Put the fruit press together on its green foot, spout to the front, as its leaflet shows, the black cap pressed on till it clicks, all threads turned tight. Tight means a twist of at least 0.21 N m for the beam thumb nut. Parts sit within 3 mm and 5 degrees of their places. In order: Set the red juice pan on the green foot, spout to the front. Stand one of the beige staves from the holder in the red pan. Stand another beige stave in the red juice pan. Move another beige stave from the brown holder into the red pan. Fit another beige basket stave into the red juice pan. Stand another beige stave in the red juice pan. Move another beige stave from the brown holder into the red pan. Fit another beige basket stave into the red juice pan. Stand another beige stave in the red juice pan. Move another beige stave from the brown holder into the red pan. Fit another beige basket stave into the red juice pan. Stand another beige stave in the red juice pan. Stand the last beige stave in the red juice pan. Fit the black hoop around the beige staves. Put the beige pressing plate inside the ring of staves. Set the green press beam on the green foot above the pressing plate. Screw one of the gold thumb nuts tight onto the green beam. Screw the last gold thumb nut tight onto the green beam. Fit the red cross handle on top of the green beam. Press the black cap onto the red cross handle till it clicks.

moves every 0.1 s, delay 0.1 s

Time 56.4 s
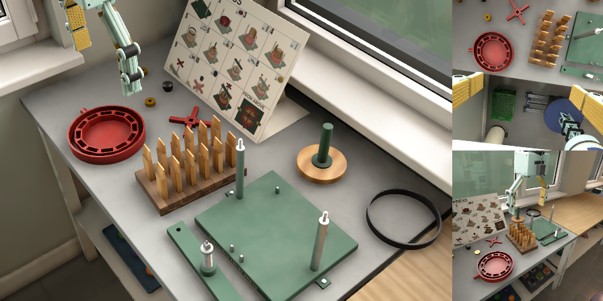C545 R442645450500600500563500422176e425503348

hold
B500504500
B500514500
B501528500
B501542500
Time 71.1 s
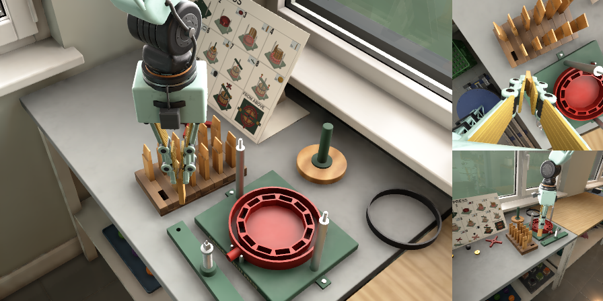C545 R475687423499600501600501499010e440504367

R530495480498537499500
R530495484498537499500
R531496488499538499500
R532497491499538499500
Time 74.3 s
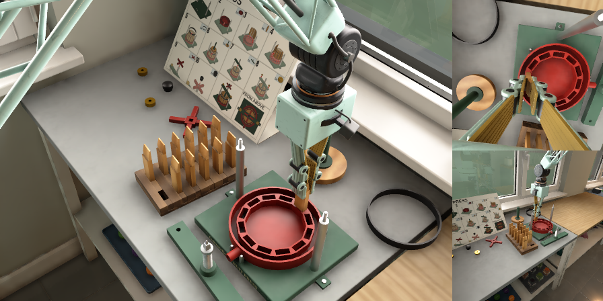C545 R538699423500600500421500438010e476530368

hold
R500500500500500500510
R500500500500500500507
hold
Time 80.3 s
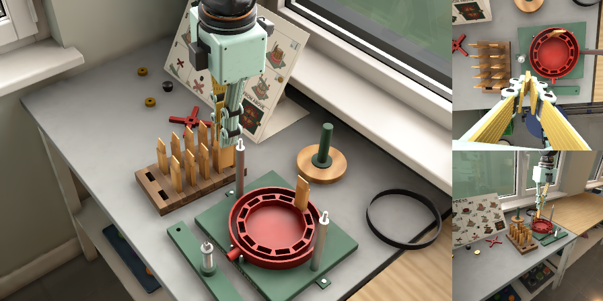C545 R501663424498600501549502413010e444500357

R540495489500465498500
R541495489500466499500
R542496490500466499500
R542498491500465499500
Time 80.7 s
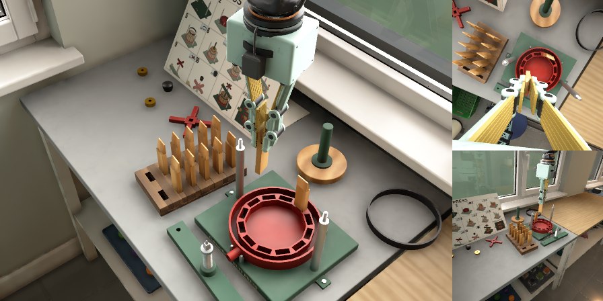C545 R518661419499600500586501449010e453504354

R540505491500466498500
R538514492500468498500
R531527494500475498500
R521540496500483498500
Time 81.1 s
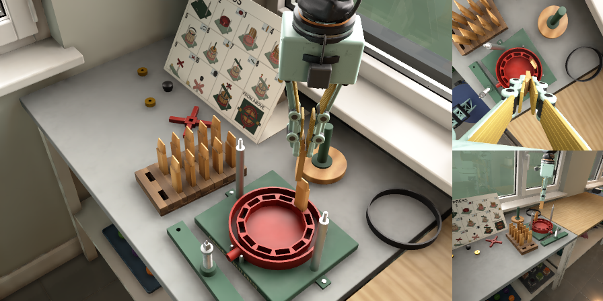C545 R536663416498600500600502497010e463510354

R510549498501491498500
R503553500
R499547500
R499536501
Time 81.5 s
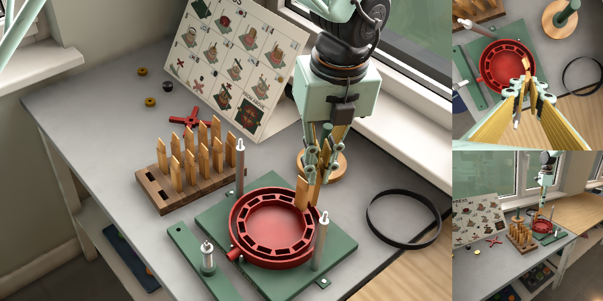C545 R542682415499600500599501514010e473521359

R498520500500500499500
R499509500
hold
hold
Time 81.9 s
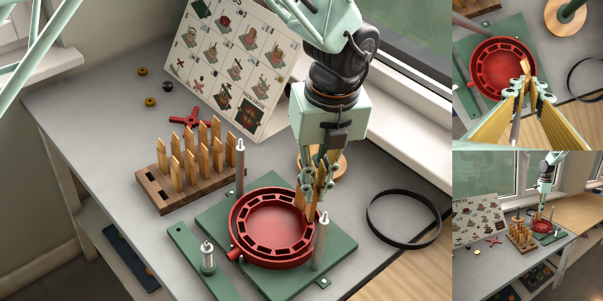C545 R542692414500600500599500514010e476525362

R499507501
R499513500
R500517500
R500515500500500499500
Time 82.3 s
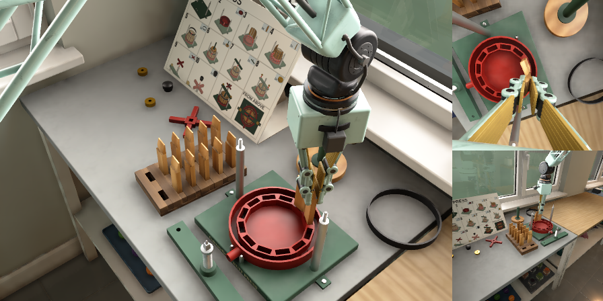C545 R542695415500600500599500514010e477527363

R500509500
hold
hold
hold
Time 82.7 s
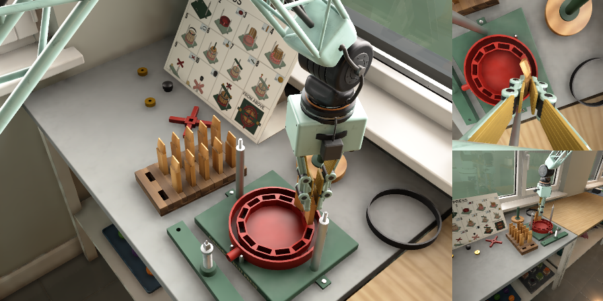C545 R542699414501600500599499514010e478528364

R500500500
hold
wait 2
R500500500500500500510
R500500500500500500507
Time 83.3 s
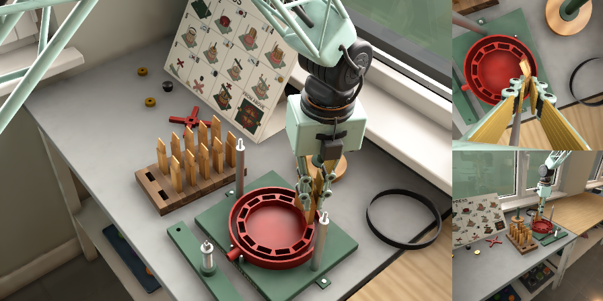C545 R542699415501600500599499514010e478528364

hold
hold
R500496500
R500486500
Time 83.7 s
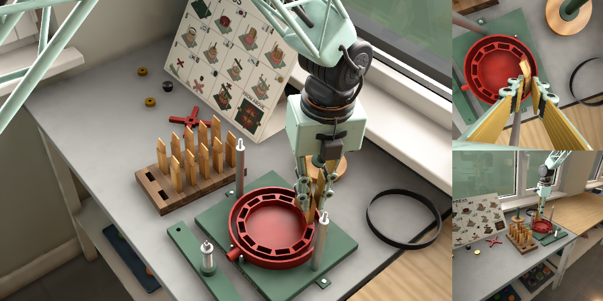C545 R542699415501600500599499514017e478528364

R500475500
R499469500
R492470501500499501500
R477473503500496501500
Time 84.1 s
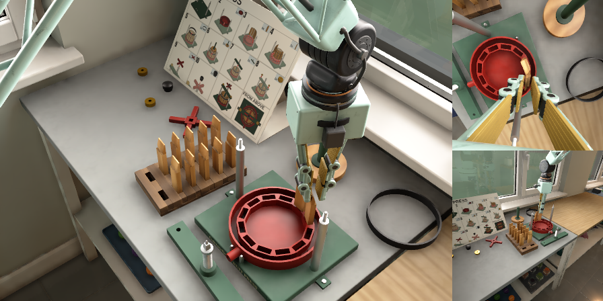C545 R541690414501600500599499514017e475523361

R462479505500494500500
R449484508499492500500
R442488510499491501500
R438492513499490502500
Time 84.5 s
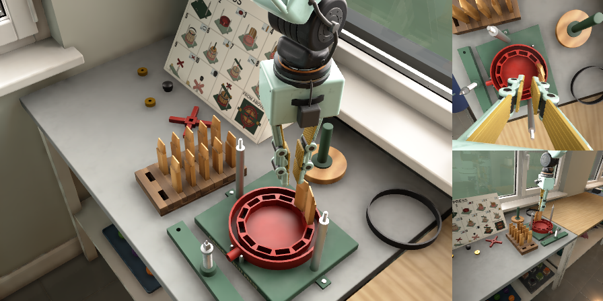C545 R527680416502600501598498522017e463513359

R439496517499490502500
R440501522499489502500
R442505525500489502500
R444508528500490502500
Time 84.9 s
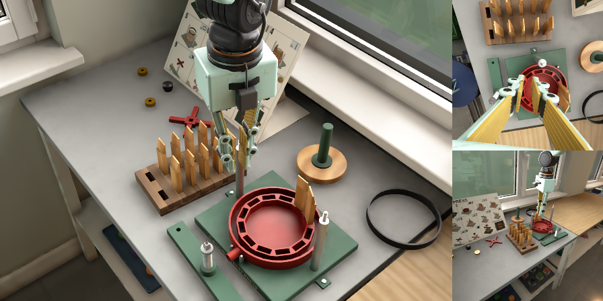C545 R504678422502600500594498534017e448506363

R447512530500490502500
R453517531500491502500
R462519525500493502500
R475519517501495502500
